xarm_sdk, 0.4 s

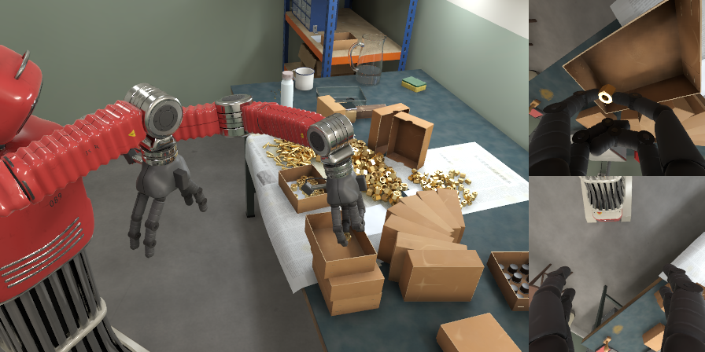R 464 85 307, 0 0 -100, 0 100 0, 126, tips 18 -74 147, 18 74 147, -18 74 147, -18 -74 147. L 722 379 187, 35 -3 -93, -25 96 -13, 15, tips 18 1 135, 18 -31 147, -18 10 125, -18 -19 97. Camera 964 -361 871, -45 69 -58, 84 54 0
right.set_servo_cartesian([464.1, 84.6, 306.6, -180.0, -0.1, -180.0])
right.set_gripper_position(850)
right.move_thumb(18.4, -73.8, 146.7)
right.move_index(18.4, 73.6, 146.7)
right.move_middle(-18.4, 73.6, 146.7)
right.move_ring(-18.4, -73.6, 146.7)
left.set_servo_cartesian([722.0, 379.3, 186.6, -172.2, 19.4, -162.9])
left.set_gripper_position(103)
left.move_thumb(18.4, 0.6, 135.4)
left.move_index(18.4, -30.7, 146.8)
left.move_middle(-18.4, 10.4, 124.9)
left.move_ring(-18.4, -19.4, 96.7)

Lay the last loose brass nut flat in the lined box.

right.set_servo_cartesian([464.0, 84.6, 306.6, -180.0, 0.0, -180.0])
left.set_servo_cartesian([722.0, 379.2, 194.2, -172.2, 19.3, -162.8])
left.set_gripper_position(3)
left.move_thumb(18.4, -2.8, 133.1)
left.move_index(18.4, -22.8, 145.1)
left.move_middle(-18.4, 18.3, 117.3)
left.move_ring(-18.4, -21.6, 98.2)
